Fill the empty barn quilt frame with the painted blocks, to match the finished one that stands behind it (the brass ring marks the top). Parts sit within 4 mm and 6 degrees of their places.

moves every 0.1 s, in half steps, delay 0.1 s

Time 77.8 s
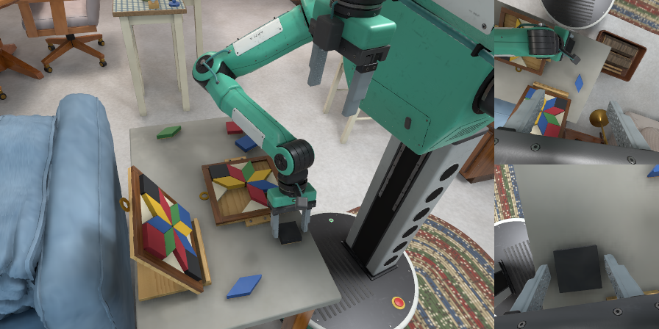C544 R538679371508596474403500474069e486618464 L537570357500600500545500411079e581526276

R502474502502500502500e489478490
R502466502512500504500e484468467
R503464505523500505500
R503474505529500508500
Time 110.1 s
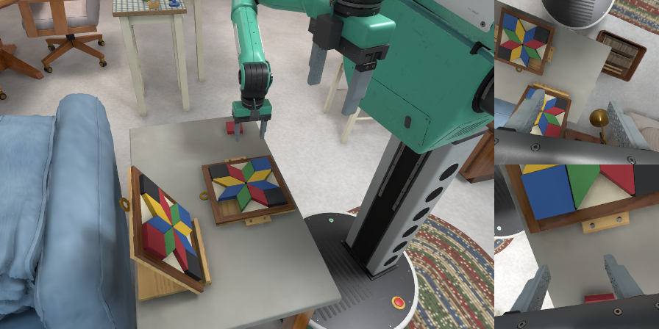C544 R509668457500600500402500480069e514578547 L537570357500600500545500411079e581526276

R462504594502506500500
R466508582502504500500
R475512565500504500500
R484516540
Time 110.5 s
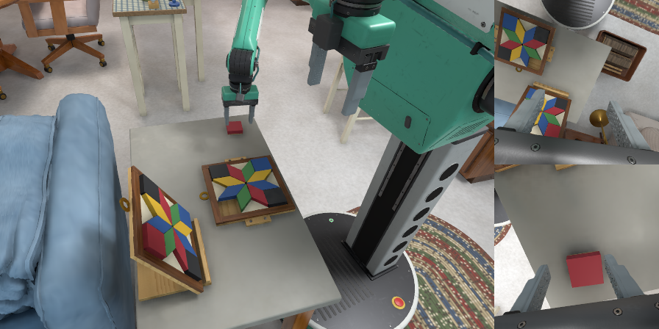C544 R501669476500600500401500484069e526568556 L537570357500600500545500411079e581526276

R495518520
R499512508
R502504502
hold
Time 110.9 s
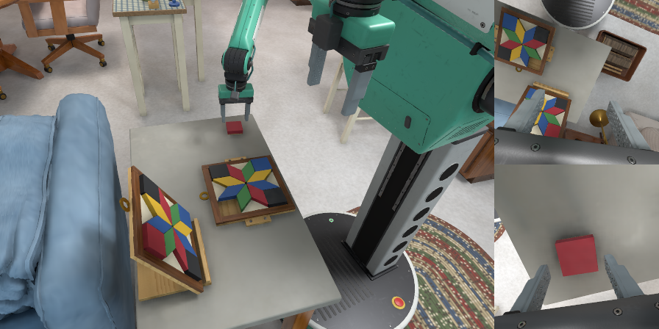C544 R499672480500600500401500485069e527567556 L537570357500600500545500411079e581526276

hold
hold
R502512498
R502522498
R502526500
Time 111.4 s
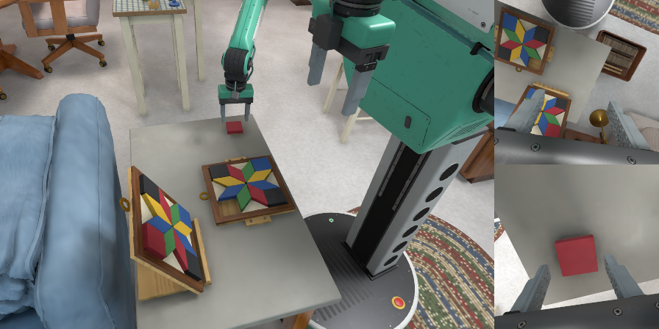C544 R499673480500600500401500485069e526568555 L537570357500600500545500411079e581526276

R502526500
R504520501
R504512499
hold
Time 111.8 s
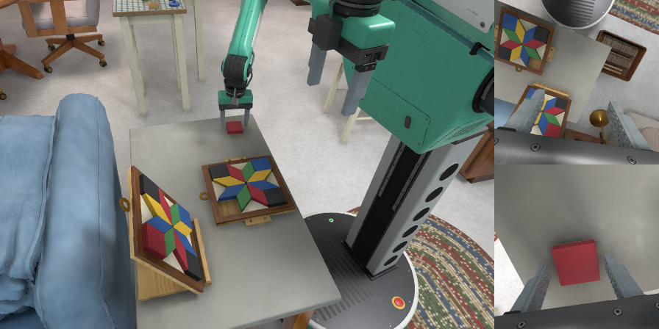C544 R499678480500600500401500485069e524570554 L537570357500600500545500411079e581526276

R502502500
R502502500500500500480
hold
hold
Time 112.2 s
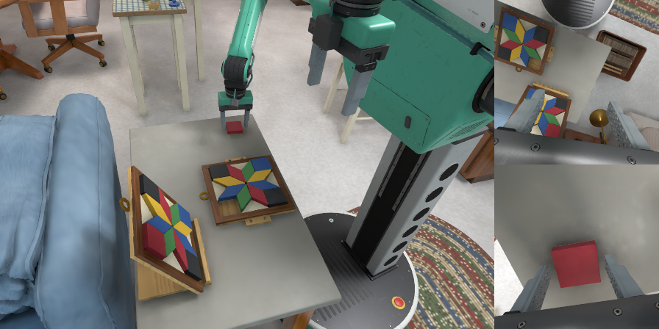C544 R499678480501600500401501485055e524570554 L537570357500600500545500411079e581526276

hold
hold
R502500500502500502495
hold
hold
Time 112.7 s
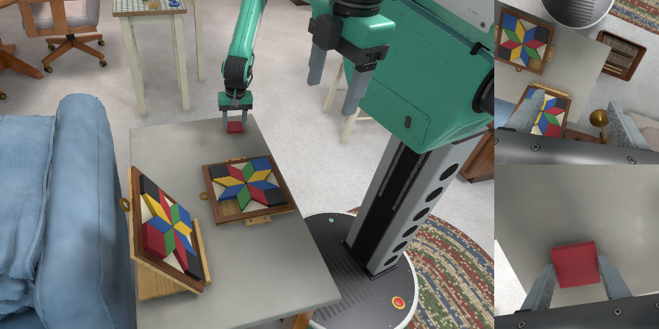C544 R499678480500600500401500485053e524570554 L537570357500600500545500411079e581526276

R504484501
R505466495
R503456466
R500456431
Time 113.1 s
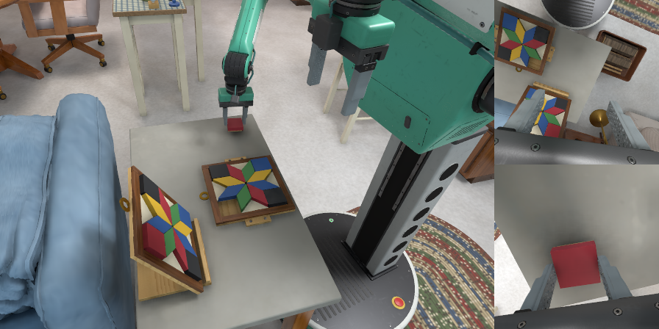C544 R499672477500600500401500485053e524569554 L537570357500600500545500411079e581526276

R501472407500498500500e421546448
R499488393500496500500e405560430
R498496389500496500500e399560415
R504502389498496500500
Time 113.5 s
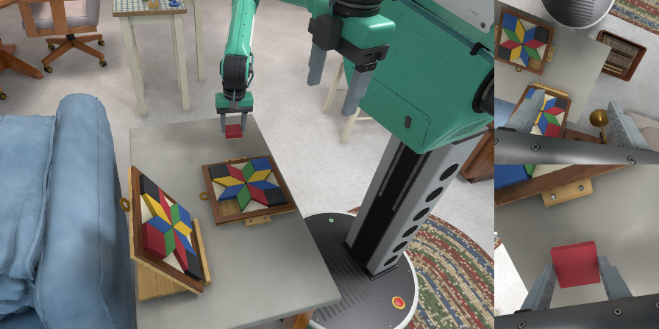C544 R498668455500600501402500482053e508579542 L537570357500600500545500411079e581526276

R502500389498496502500
R504500389500496500500
R501502391500494500500
R501502391
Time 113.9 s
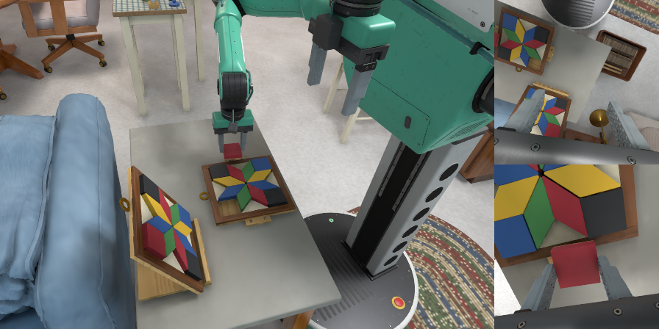C544 R498668431500600500402500479053e492590522 L537570357500600500545500411079e581526276

R502502389500496500500e442534381
R501500391500496500500e449524378
R501500391498496502500
R503502397498496502500
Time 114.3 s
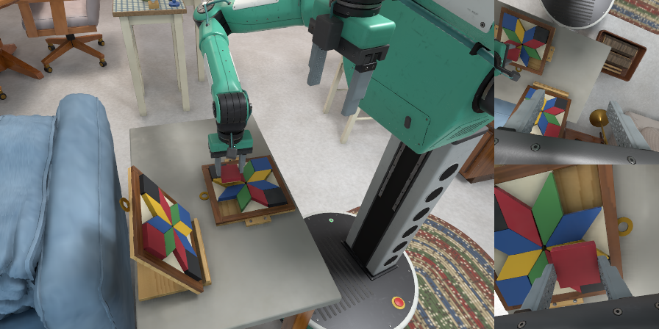C544 R498668407500600500403500476053e482596497 L537570357500600500545500411079e581526276

R503506409
R502510428500498500500
R503514452500498500500
R502514474
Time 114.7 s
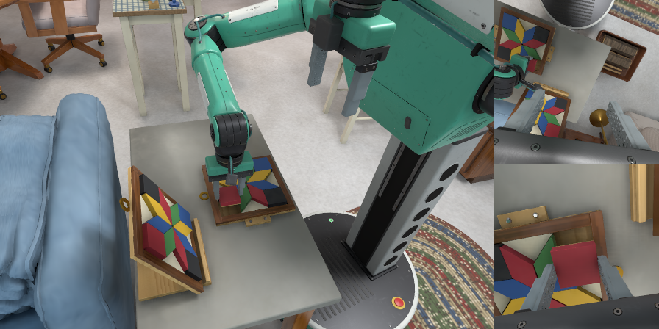C544 R498670391500600500403500474053e479600481 L537570357500600500545500411079e581526276

R501510492
hold
R502502502
hold
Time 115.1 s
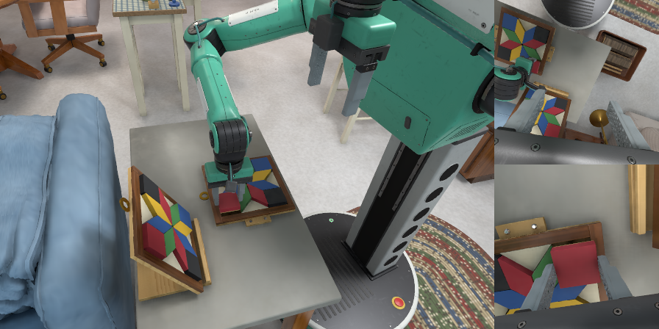C544 R497671389500600500403500474053e479601480 L537570357500600500545500411079e581526276

hold
R504502501
R506504501
R506508501
R504512503
R503512505
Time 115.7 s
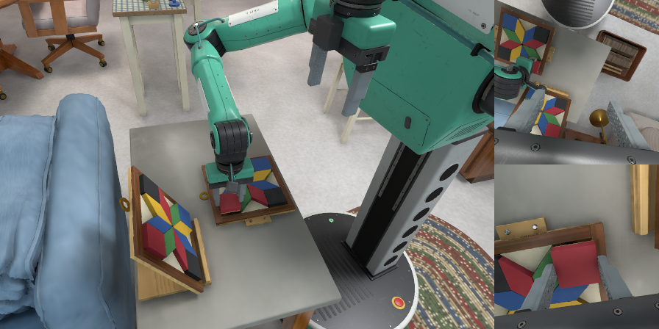C544 R498672389500600500403500474053e479602479 L537570357500600500545500411079e581526276

R505512505
R505512505
R504512503
R502508500
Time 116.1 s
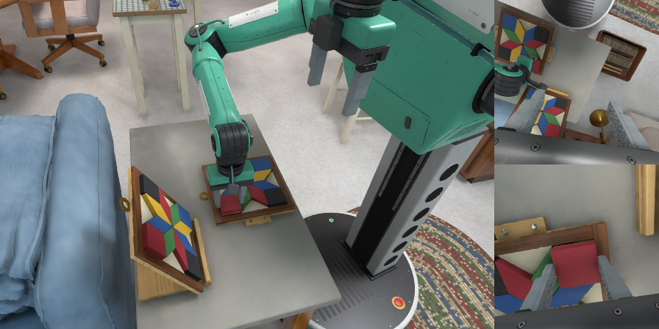C544 R498675390500600500403500474053e480603480 L537570357500600500545500411079e581526276

hold
hold
R502500502500500500510
R502500502500500500508
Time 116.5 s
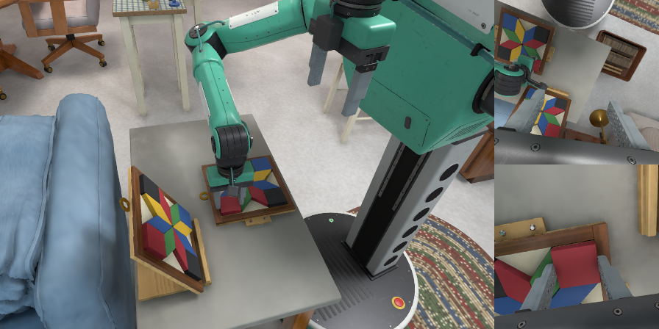C544 R498675390500600500403500474057e480603480 L537570357500600500545500411079e581526276

hold
hold
hold
R504502501
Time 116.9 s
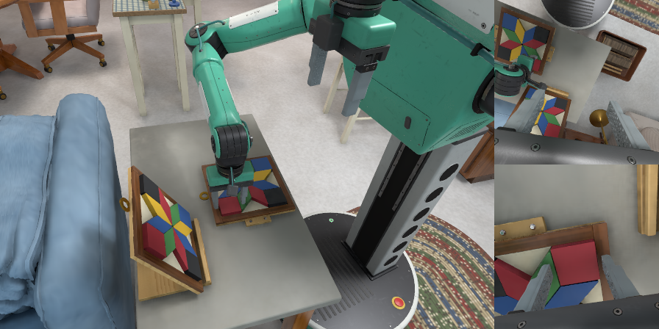C544 R498675390500600500403500474061e480603480 L537570357500600500545500411079e581526276

hold
hold
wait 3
R502482500
R502460500
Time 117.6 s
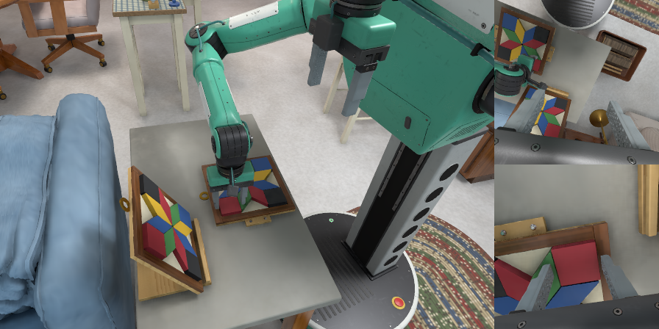C544 R498674390500600500403500474061e480603480 L537570357500600500545500411079e581526276

R504434501
R506412499500500500514
R512400498
R521400497500500500515
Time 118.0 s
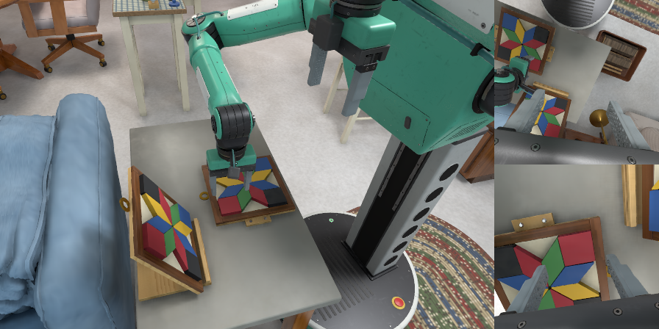C544 R499655390500600500404500474075e477595480 L537570357500600500545500411079e581526276

R535424495e488466474
R546454492
R544480492
R533494495
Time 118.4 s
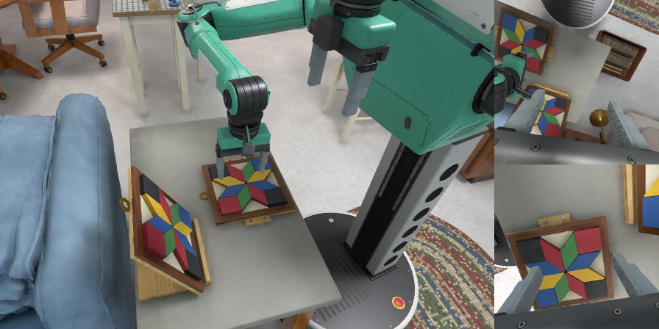C544 R507643389500600500404500474090e475590475 L537570357500600500545500411079e581526276

R518502499
hold
hold
hold
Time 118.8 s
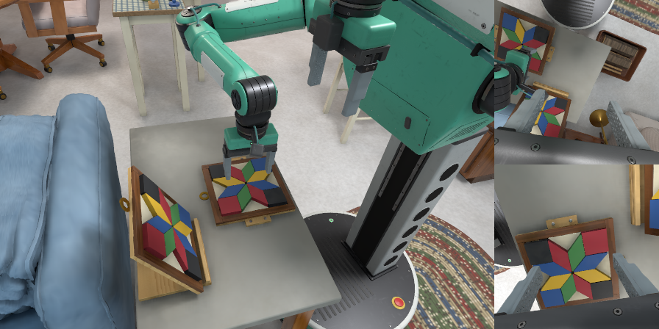C544 R509644388500600500404500474090e475590474 L537570357500600500545500411079e581526276

hold
hold
hold
hold
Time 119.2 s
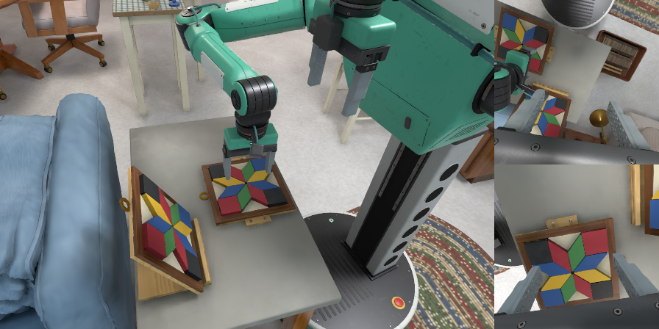C544 R509644388500600500404500474090e475590474 L537570357500600500545500411079e581526276

hold
hold
hold
hold
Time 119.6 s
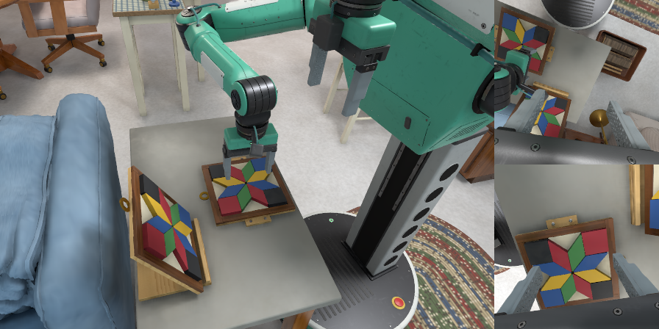C544 R509644388500600500404500474090e475590474 L537570357500600500545500411079e581526276

done
